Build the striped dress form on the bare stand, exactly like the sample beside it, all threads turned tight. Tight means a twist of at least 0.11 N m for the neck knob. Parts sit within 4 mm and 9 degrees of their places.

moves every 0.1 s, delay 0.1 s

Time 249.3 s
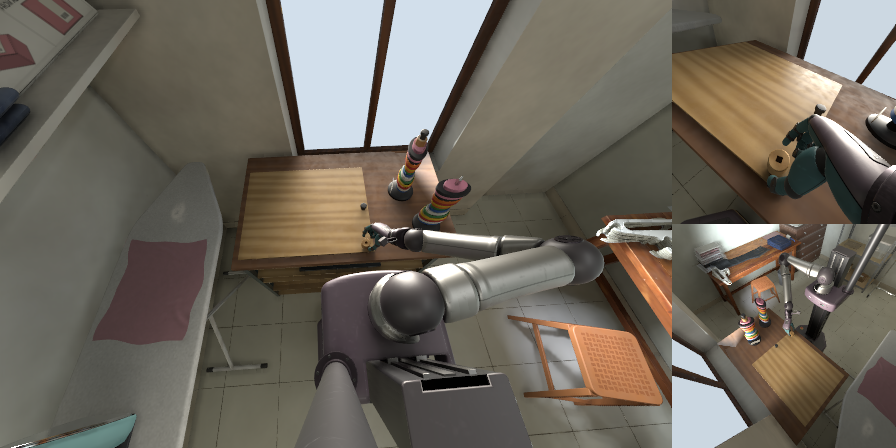C562 R531717342460590486467500594033t515513625i515579625m507544574r490541566l478539560e619613287

R499509500i500495500
R499504499t500504500i500495500
Rt500504500i500494500
Rt500504500i500494500
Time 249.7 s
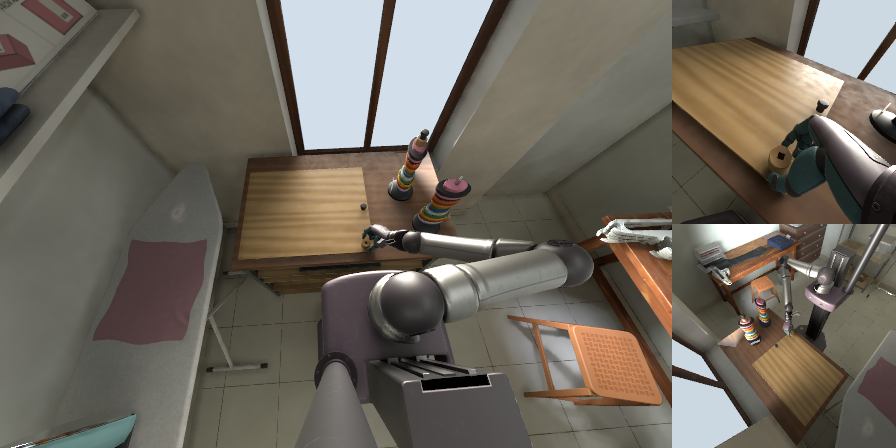C562 R530720342460590486467500594026t515517625i515573625m507544574r490541566l478539560e619618287

Rt500505500i500494500
Rt500505500i500497500
Rt500506499i501494499
Rt501512498i502487497m500500497r500500497l501501498
Rt501517496i503482495
Rm500500497r500500497l501501497
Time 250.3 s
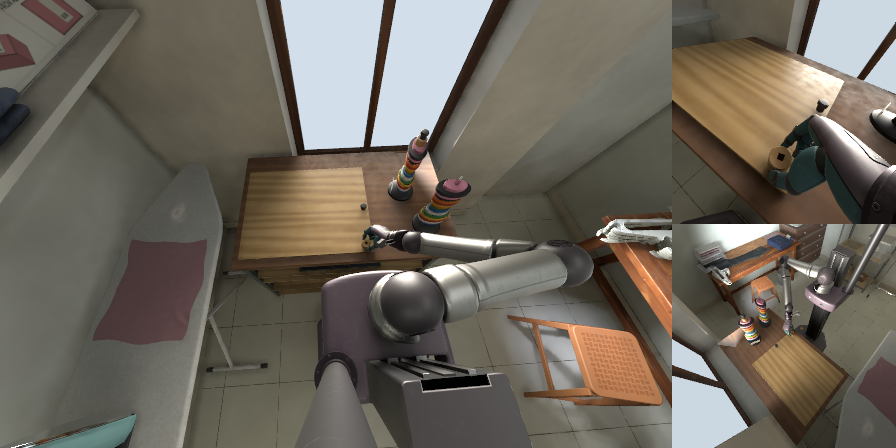C562 R530720342460590486467500594021t515521625i515569626m507544572r490541564l479539558e619618287

Rt501519496i502481495m500500497r500500497
Rm500500497l500500498
Rm500500497r500500497l500500498
R500497500
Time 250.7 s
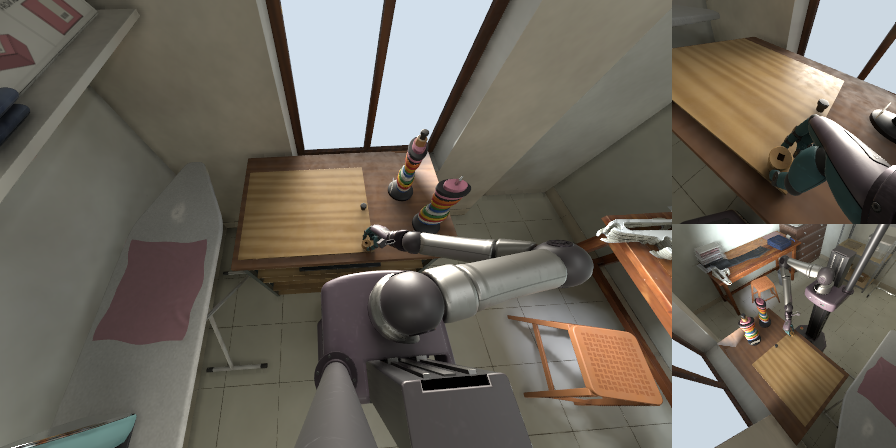C562 R530720342460590486467500594020t515521625i515568626m507544568r490541561l479540556e619618287

R502486500m500500497r500501497l500501498
R506471502501501500500
R513455504501502500500m500500497r500501498l500501498
R521445507500503500500
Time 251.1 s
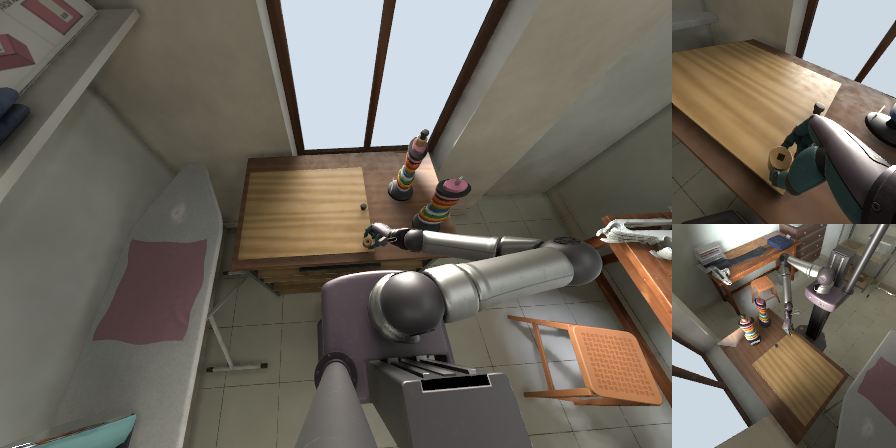C562 R532715343460591486468500595020t515521625i515568626m507544565r490541558l478541553e619614287

R528440509500503500500m500501498r499501498l500501498
R533439511500504500500
R536440511500504500500
R537441512500505500500e469420486
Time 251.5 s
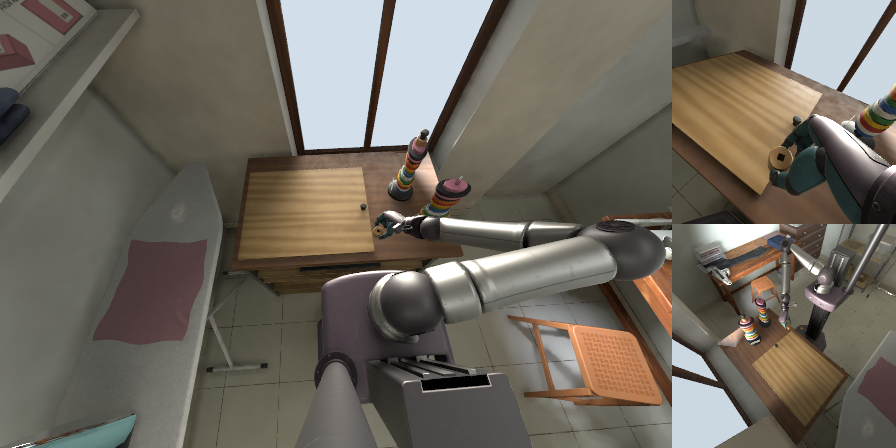C562 R543693347460591489472500596021t515521625i515568626m507545563r490542556l478542551e614583282

R538442513500505500500e464424487
R538442514500505500500e460431487
R539442514500504500500e458439487
R540443513500504500500e458447487
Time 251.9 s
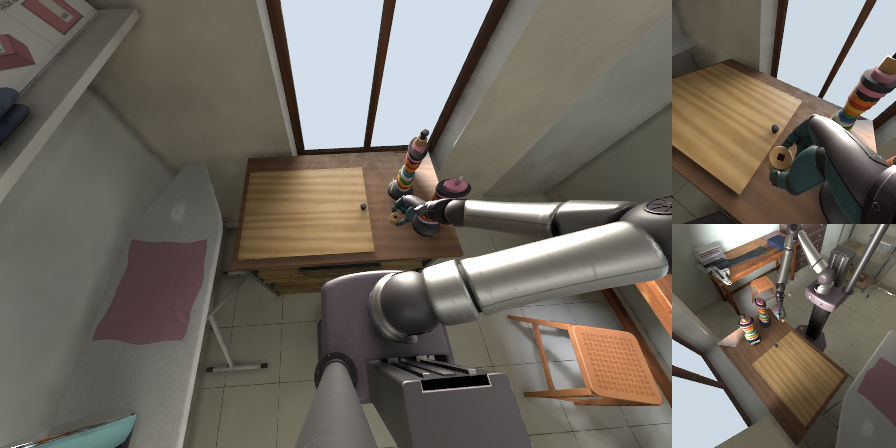C562 R554676351459591490477500597021t515521625i515568626m507545563r490542556l478542551e605564279

R541443514500505500500
R541444515500505501500
R543445515500505501500
R545447516500505501500
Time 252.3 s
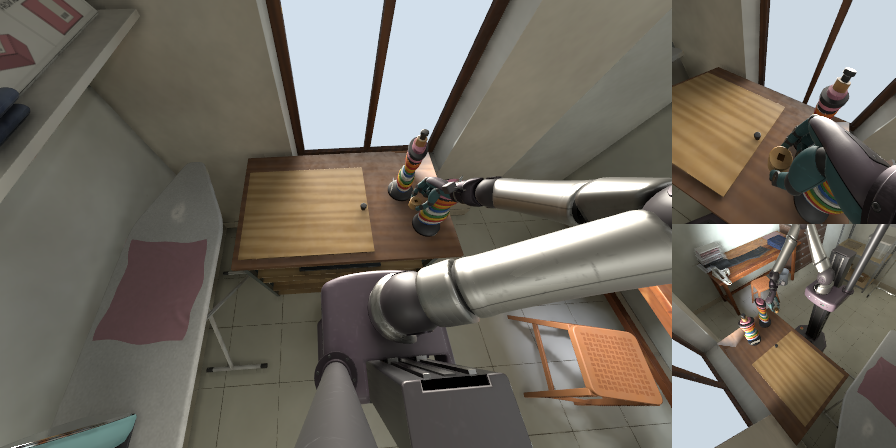C562 R568658356459591493482500598021t515521625i515568626m507545563r490542556l478542551e592548275

R547449517500505500500
R549453517500505500500
R552460519500505500500
R554468519500505500500
